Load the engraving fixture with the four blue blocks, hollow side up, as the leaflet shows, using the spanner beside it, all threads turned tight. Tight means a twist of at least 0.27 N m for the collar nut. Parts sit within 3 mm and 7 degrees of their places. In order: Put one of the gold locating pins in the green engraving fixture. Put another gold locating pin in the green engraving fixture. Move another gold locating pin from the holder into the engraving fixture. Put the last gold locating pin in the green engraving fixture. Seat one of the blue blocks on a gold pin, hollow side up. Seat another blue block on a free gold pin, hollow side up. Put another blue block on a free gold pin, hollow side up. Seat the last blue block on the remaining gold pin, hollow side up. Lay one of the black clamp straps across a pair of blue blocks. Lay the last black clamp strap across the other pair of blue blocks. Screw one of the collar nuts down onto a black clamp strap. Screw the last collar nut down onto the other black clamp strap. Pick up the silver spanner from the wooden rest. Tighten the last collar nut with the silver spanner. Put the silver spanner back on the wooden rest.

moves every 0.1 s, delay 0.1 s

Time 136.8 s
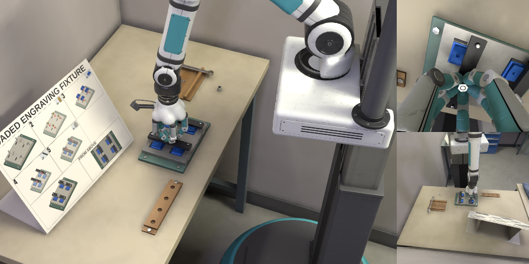C545 R485826577500600500584500555009t500487646i512496646m507510645r493510645l488496646e517666573

R501499500500535500500
R501499501500514500500
R501499500500503500500
hold
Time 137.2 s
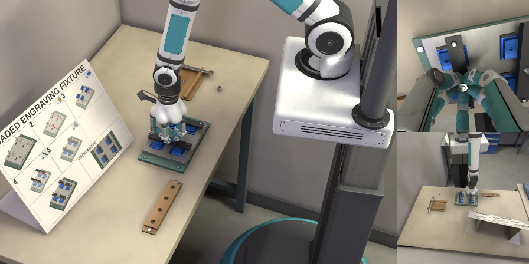C545 R485826577501600500600499506009t500487646i512496646m507510645r493510645l488496646e517666573

hold
Rt500507496i491503495m496494496r503495497l510501495
R501498501500496501500t500503499i496501498m498497499r501498499l504500498
R501498501500478501500t500499500i501500500m501500500r499500500l499500500
R501498500500458500500m501500500
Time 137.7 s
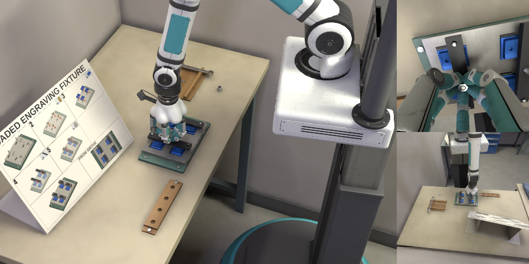C545 R485826577500600500600500508010t500486646i513496646m508510645r493510645l488496646e517666573

R501498500500448500500m501500500r500501500
R501499501500447500500t500499499i500499499m501500499l499500499
R501499501500447500500t500497500i501499500m501501499r499502500l497499500
R501499501500446500500i502499500m502502499r499503499l497499500
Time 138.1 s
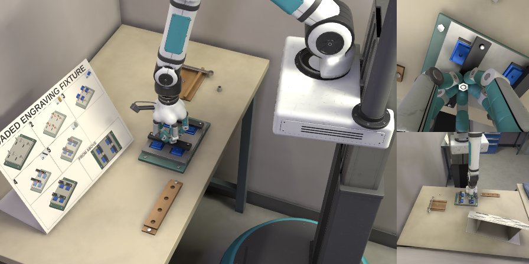C545 R485825577500600500571500570013t500485646i514496646m509512646r491511646l487495646e517666573

R501499501500446500500i502499500
R502499501500446500500t500499500i503499500r499502500l498499500
R502499500500447500500t500498500m501501501r499502501l498499500
R501499500500448500500t500498501m501502502l498500501
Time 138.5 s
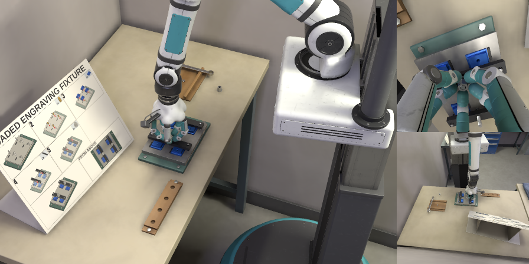C545 R485825577500600501499499600018t500483646i516495646m510514645r490513645l484495646e517666573

R501500501500449500500l498500501
R501500501500449500500r499501501
R501499501500449500500r499501501
R501499501500448500500
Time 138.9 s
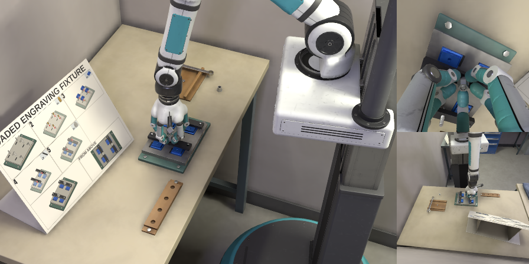C545 R485826577499600500430499571022t500481647i518494646m512516647r490515646l482494646e517666573

R501499501500448500500
R501499501500449500500
R501499501500449500500
R501499500500449500500
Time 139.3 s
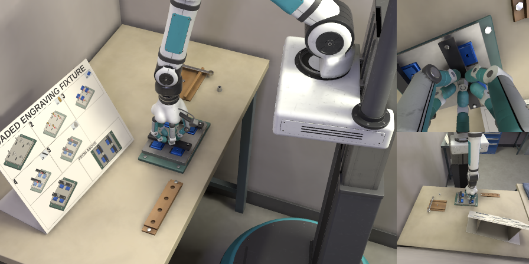C545 R485825577499600500400499502022t500481647i518494646m512516647r489515646l482494647e517666573

R501499500500449500500
R501499501500449500500
R501499501500449500500
R501500501500449500500
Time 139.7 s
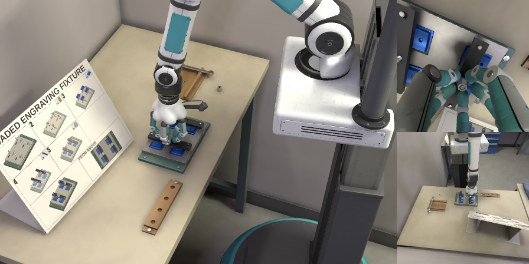C545 R485825577500600500426499433022t500481647i518494646m512516647r489515646l482494647e517666573

R501500500500448500500
R501499500500447500500
R501499501500447501500
R501499501500447501500
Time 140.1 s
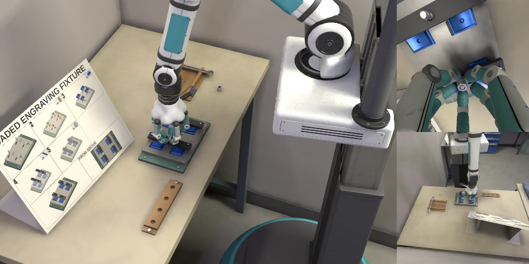C545 R485826577500600499485499401022t500481647i518494646m512516647r489515646l482494647e517666573

R502499501500450500500
R501499500500468500500
hold
R501499501
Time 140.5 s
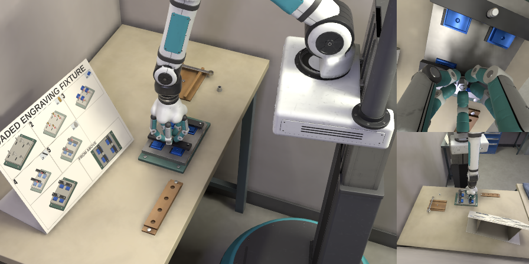C545 R485825577500600499557500418022t500481647i518494646m512516647r489515646l482494647e517666573

R501499501500500500500
hold
Rt500502500i499500500m499498500r501499500l502500500
R502500501t500505500i496501500m497496500r503496500l505501500
Rt500505500m497495500
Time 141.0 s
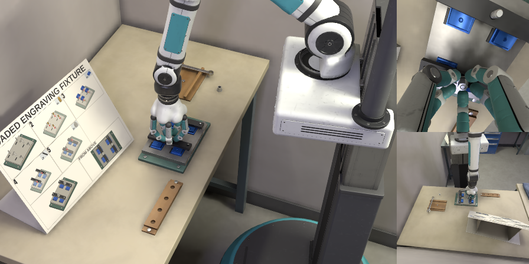C545 R485825577500600500559500419021t500482647i518494646m511515647r489515646l482494647e517666573

R501500501t500504500i496501500m497496500r503496500l504502500
R501500501500504500500t500503498i496501498m497496497r502497498l504502498
R501499500500522500500t500506496i493502495m495493494r504494495l508503495
R501499500500542500500t500505497i495502496m496495496r503495496l507502496
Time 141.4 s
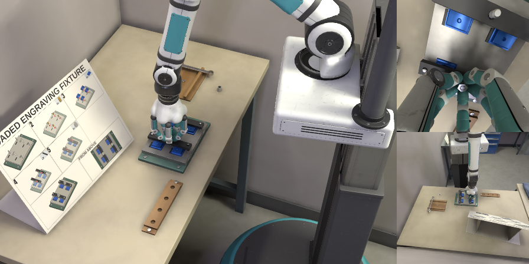C545 R485826577500600500553500415012t500486647i513496646m508511646r492511646l486496647e517666573

R501499501500551500500t500505497i495502497r503495497l507501496
R501499501500552500500t500506497i493503497m495495497r503494497l509501495
R502499501500552500500t500507496i492503496m494494496r504493496l510501494
R502499501500551500500r504492495l511501494
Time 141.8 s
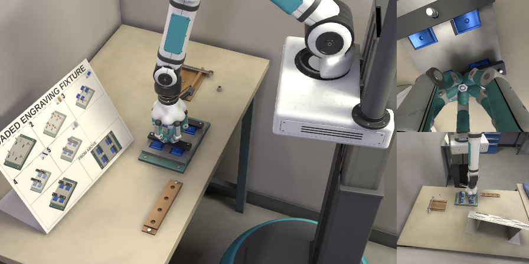C545 R485826577500600500482500402010t500486646i512496645m508510645r493510645l487496646e517666573

R501499501500551500500t500507496
R501499501500552500500
R502499501500552500500
R502499501500551501500
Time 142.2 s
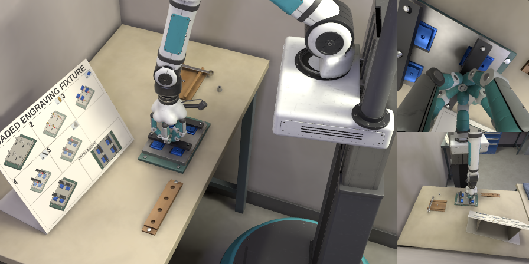C545 R485826577500600500419500442009t500487646i512496645m507510645r493510645l487496646e517666573

R502499501500551500500
R502499501500551500500
R502499501500552500500
R502499500500552500500
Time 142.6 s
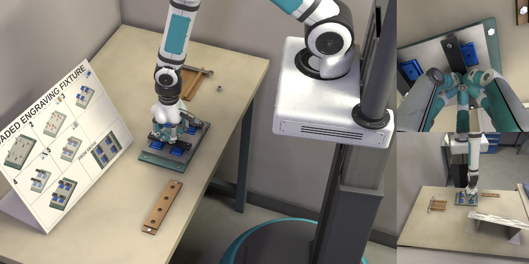C545 R485826577499600500401499514009t500487646i512496645m507510645r493510645l487496646e517666573

R502499500500551500500
R502499501500551500500l511500493
R502499501500552500500
R502499500499552500500
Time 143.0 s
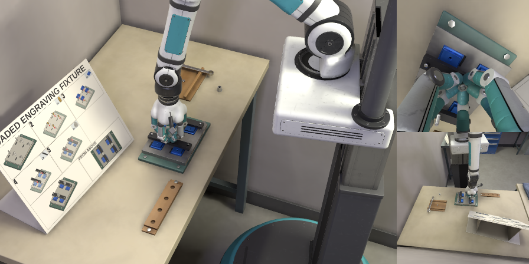C545 R485826577499600501431499573009t500487646i512496645m507510645r493510645l487496646e517666573

R502499500499551500500
R502499500500551500500
R502499500500552500500
R501499500500553500500
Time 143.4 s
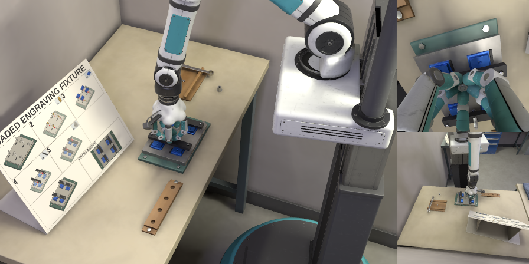C545 R485826577500600501511499599009t500487646i512496645m507510645r493510645l487496645e517666573

R501499500500554500500
R501499500500554500500
R501499500499554500500
R501499500499554500500
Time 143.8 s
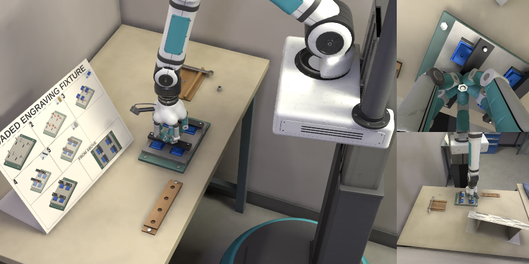C545 R485826577500600501572499569009t500487646i512496645m507510645r493510645l487496645e517666573

R501499500500552500500
R501499500500536500500i492503495m494495496r503492495l511501494
R501499500500515501500
hold
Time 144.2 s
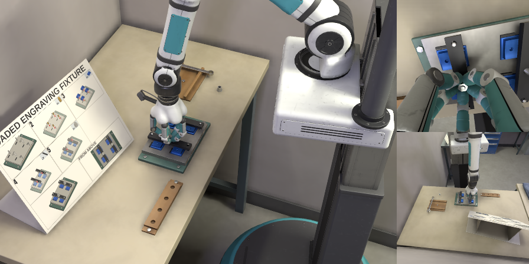C545 R485826577501600500600499504009t500486646i512496645m507510645r493510645l487495645e517667573

hold
Ri493503496m496496497r503493496l509501495
R501498500500496500500t500503499i497501499m498498499r501497499l504500499
R501498500500478500500t500499500i501500500m500501500r500501500l499500500
R501498500500458500500
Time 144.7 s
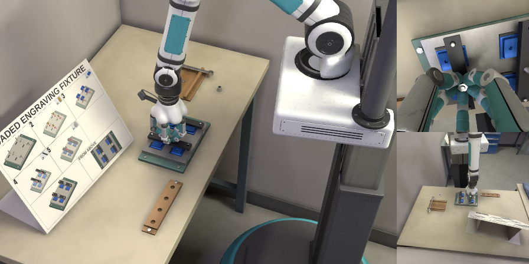C545 R485826577500600500600500504009t500486646i512496645m507510645r493510645l487495645e517666573

R501498500500448500500t500499499i500499499m501500499r500501499
R501499501500447500500i500499500m501500500r499501500l499500500
R501499501500447500500t500497500i501498499m502501499r498502500l497499500
R501499501500447500500l498499500
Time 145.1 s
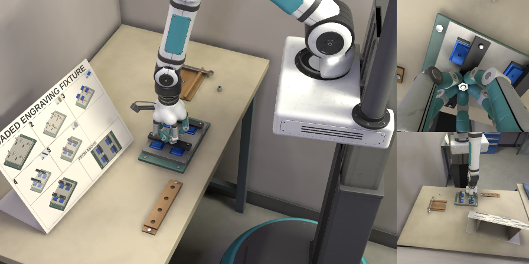C545 R486826577500600501573499568013t500485645i514496645m508512646r492511645l487495645e517666573

R501499500500447500500
R501500501500447500500i502500501m502502501r499502501l498499501
R501499501500447500500t500499500i502500501m502502501r499502501
R501499501500448500500t500499501r499502501l498500501
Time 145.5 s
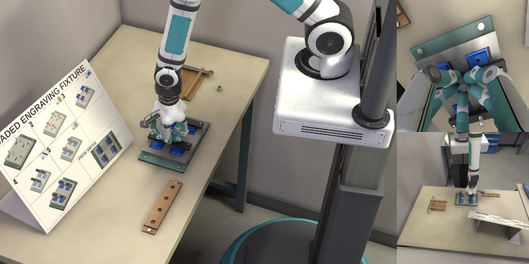C545 R485826577499600501502499600017t500482646i516494645m510513645r490513645l484494645e517666573

R501499501500449500500t500499501i502499501m501502501r499502501l498500501
R501500501500449500500
R501499501500449500500
R501499500500449500500
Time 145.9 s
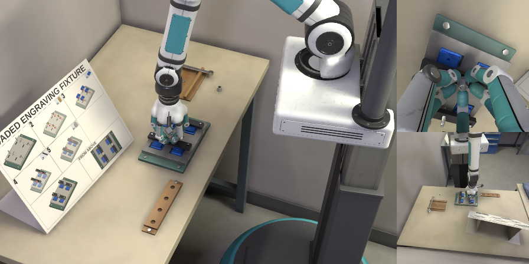C545 R485826577499600501432499573021t500481647i518494646m511515646r489515646l482494646e517666573

R501499500500449500500
R501499501500449500500
R501499501500449500500
R501499501500449500500
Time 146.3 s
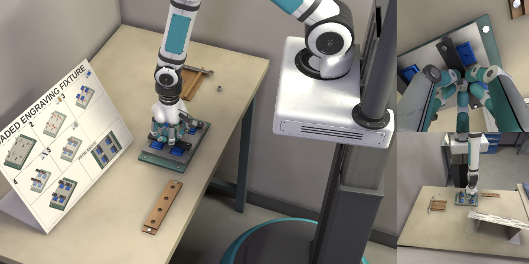C545 R485826577499600500400499506022t500481647i518494646m511515646r489515646l482494647e517666573

R501499501501449500500
R501499501501449500500
R501499500500449500500
R501500500500449500500
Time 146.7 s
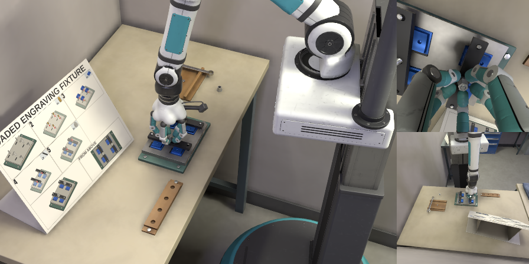C545 R485826577499600500423500436022t500481647i518494646m511515646r489515646l482494647e517666573

R501500501500449500500
R501499501500448500500
R502499501500447500500
R502499500500447500500
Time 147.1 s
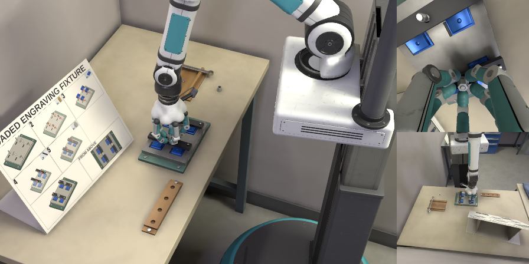C545 R485826577500600500489500401022t500481647i518494646m511515646r489515646l482494647e517666573

R501499500500451500500
R501499501500469500500
R501499501500488500500
hold
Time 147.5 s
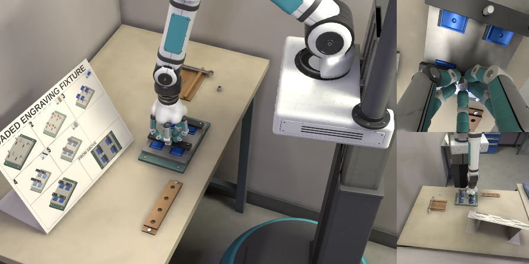C545 R485826577500600500552500415022t500481647i518494646m511515646r489515646l482494647e517666573

hold
R501500501t500502500i499501500m499499500r501499500l501500500
Rt500505500i496502500m498497500r503496500l505501500
Rt500505500
R501500500500504500500t500504500i496501500m497496500l504502500
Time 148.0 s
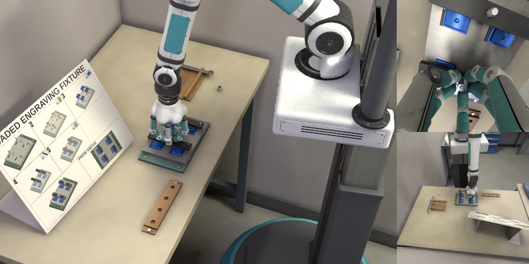C545 R485826577500600500554500416019t500483647i517494646m511515646r490514647l483494647e517666573

R501500500500522500500t500503498i497501498m498497498r502497498l503502498
R501499501500542500500t500505497i493502496m496494496r504494496l507503496
R502499501500551500500t500508495i490503494m494492494r506491494l510503493
R502499501500553501500l511501494
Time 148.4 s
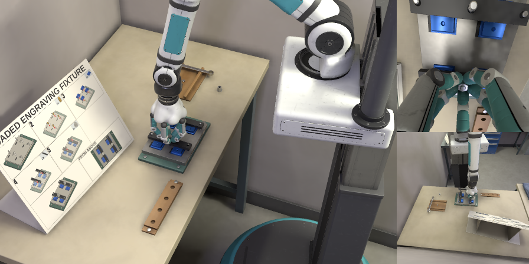C545 R485826577500600500525500403011t500486646i513496645m508511645r492511646l487497646e517666573

R502499501500553501500r505491494
R501499500500552500500i493503496
R501499500499551500500m494494495
R502499501499551500500
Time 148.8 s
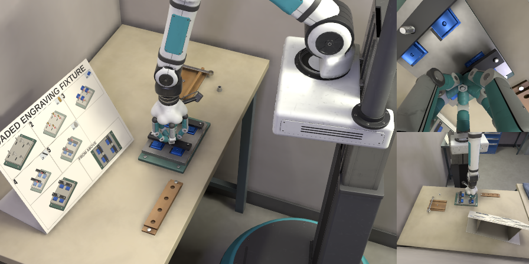C545 R485826577499600500449500414010t500487645i512496645m508510645r493511645l488496645e517666573

R502499501500551500500
R501499500500551500500
R501499500500551500500
R502499501500551500500
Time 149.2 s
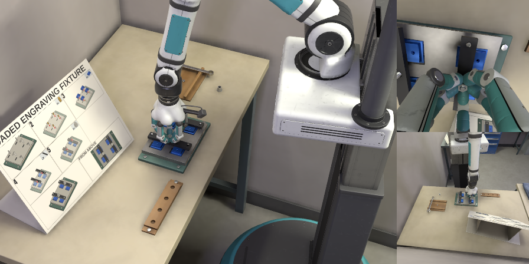C545 R485826577499600500407500463010t500487645i512496645m508510645r493511645l488496645e517666573

R502499501500550500500
R502499500499551501500
R501499500499551501500
R501499501500551500500
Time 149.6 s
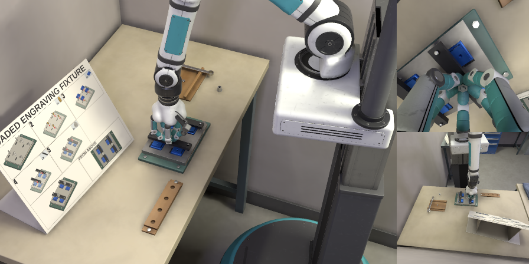C545 R485826577499600500411499546010t500488645i512496645m508510645r493511645l488496645e517666573

R501499501500552500500i494503496m493494495r505490493l507502496
R502499500500553500500
R502499501500553500500
R502499501500553500500
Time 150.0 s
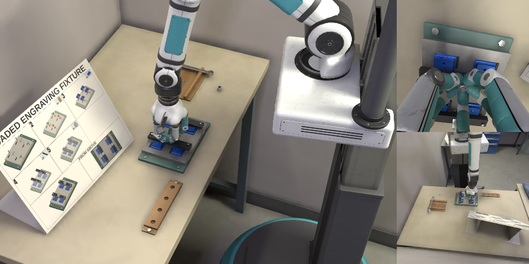C545 R485826577500600501468499595010t500488645i512496645m508510645r492511645l489496645e517667573

R502499500500553501500
R502499500500553501500
R502499501500554500500
R501499501499554500500
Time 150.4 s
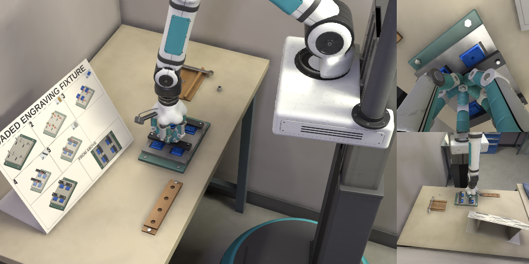C545 R485826577500600501545499589010t500488645i512496645m508510645r492511645l489496645e517667573

R501499500500553500500
R502499500500553500500
R502499500500548500500
R501499500500529500500i494504496r505490494l508503495
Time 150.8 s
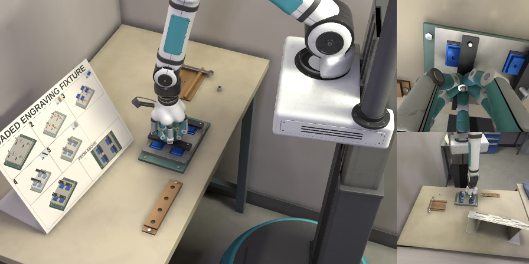C545 R485826577500600500595500530010t500488645i512496645m508510645r492511645l489496645e517667573

R501499500500510500500
hold
hold
R502498500t500504498i496502498m495496497r504493496l506503497
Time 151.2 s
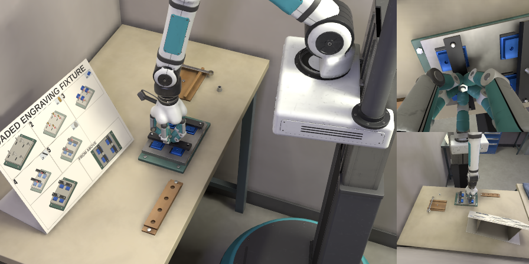C545 R485826577500600500600500504010t500488645i512496644m508510645r492511645l489496645e517667573

R502498500500496500500t500501499i499501499m499499499r501498499l502501499
R501498500500477500500t500499500i501500500m500501500r500501500l499500500
R501498500500456500500
R501498501500447500500m500501500r499501500
R501499501500446500500t500499499i500499499m501500499l499500499
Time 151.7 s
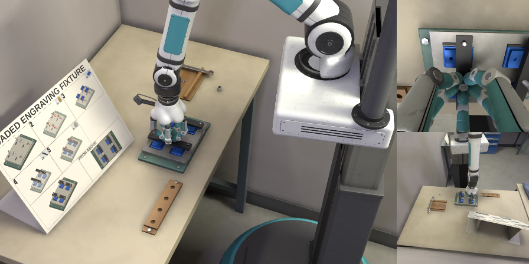C545 R485826577500600500593500536013t500486646i514497645m508512645r492512646l487495645e517667573

R501499501500447500500t500498499i501498499m502501499r498502499l498500499
R501499501500447500500m502501500r499501500
R501499501500448501500i501499500
R501499500500448500500t500498501i501500501m501501501r499501501l498499501
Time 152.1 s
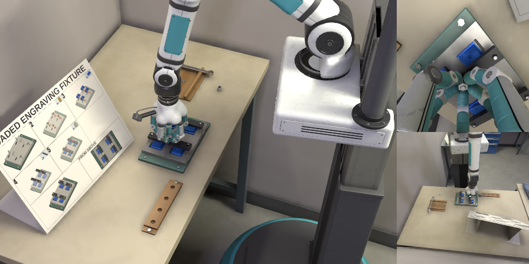C545 R485826577500600501548499588015t500484645i515495644m509513644r491513645l486495644e517666573

R501499501500448500500t500498501i502500502m501501501r499502501l497499502
R501499501500448500500i502499502m501502502
R502499501500448500500t500498501i502499501m501502501r499502501l497500501
R501499500500448500500l498500501
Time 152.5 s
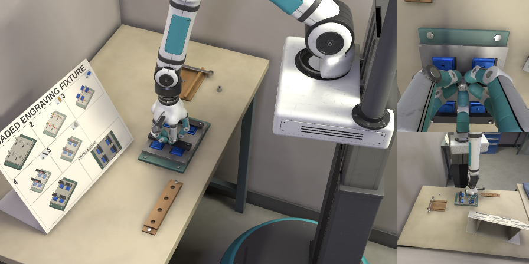C545 R485826577500600501463499593019t500482646i517495646m510514646r490514646l484494646e517666573

R501500501500448500500
R501500501500448500500
R501499501500448500500r499500500
R501499501500448500500
